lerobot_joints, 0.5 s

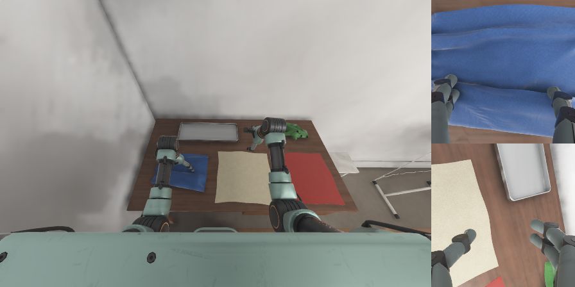R joints 17 -2 92 8 -87 12, 591 -173 926, 37 15 -91, 92 -22 34, 79, tips 0 -49 146, 12 47 147, -12 47 147. L joints 8 -7 91 -9 -100 85, 463 214 835, 0 1 -100, -8 -100 -1, 126, tips 0 75 145, 12 -75 147, -12 -73 146. Torso joints 807. Base. Head 0 55. Camera 125 24 1561, 57 -1 -82, 0 -100 2
{"right_j1.pos": 17.3, "right_j2.pos": -1.8, "right_j3.pos": 91.9, "right_j4.pos": 7.9, "right_j5.pos": -86.8, "right_j6.pos": 12.3, "right_grip.pos": 63, "right_thumb_x.pos": 0.0, "right_thumb_y.pos": -48.6, "right_thumb_z.pos": 145.8, "right_index_x.pos": 11.5, "right_index_y.pos": 47.5, "right_index_z.pos": 146.5, "right_middle_x.pos": -11.5, "right_middle_y.pos": 47.4, "right_middle_z.pos": 146.8, "left_j1.pos": 8.4, "left_j2.pos": -7.1, "left_j3.pos": 91.3, "left_j4.pos": -8.7, "left_j5.pos": -99.6, "left_j6.pos": 85.1, "left_grip.pos": 100, "left_thumb_x.pos": 0.0, "left_thumb_y.pos": 74.7, "left_thumb_z.pos": 145.1, "left_index_x.pos": 11.5, "left_index_y.pos": -74.5, "left_index_z.pos": 146.6, "left_middle_x.pos": -11.5, "left_middle_y.pos": -73.5, "left_middle_z.pos": 146.3, "t1.pos": 807.5, "forward.pos": 0.0, "left.pos": 0.0, "turn_left.pos": 0.0, "pan.pos": 0.1, "tilt.pos": 54.9}

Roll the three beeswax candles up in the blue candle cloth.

{"right_j1.pos": 17.2, "right_j2.pos": -1.8, "right_j3.pos": 92.0, "right_j4.pos": 7.9, "right_j5.pos": -86.8, "right_j6.pos": 12.3, "right_grip.pos": 63, "right_thumb_x.pos": 0.0, "right_thumb_y.pos": -49.0, "right_thumb_z.pos": 145.8, "right_index_x.pos": 11.5, "right_index_y.pos": 48.4, "right_index_z.pos": 146.4, "right_middle_x.pos": -11.5, "right_middle_y.pos": 47.6, "right_middle_z.pos": 146.7, "left_j1.pos": 7.9, "left_j2.pos": -7.2, "left_j3.pos": 92.6, "left_j4.pos": -8.7, "left_j5.pos": -100.4, "left_j6.pos": 84.8, "left_grip.pos": 100, "left_thumb_x.pos": 0.0, "left_thumb_y.pos": 74.9, "left_thumb_z.pos": 145.4, "left_index_x.pos": 11.5, "left_index_y.pos": -73.9, "left_index_z.pos": 146.9, "left_middle_x.pos": -11.5, "left_middle_y.pos": -71.5, "left_middle_z.pos": 148.3, "t1.pos": 807.4, "forward.pos": 0.1, "left.pos": 0.1, "turn_left.pos": 0.0, "pan.pos": 0.1, "tilt.pos": 54.9}
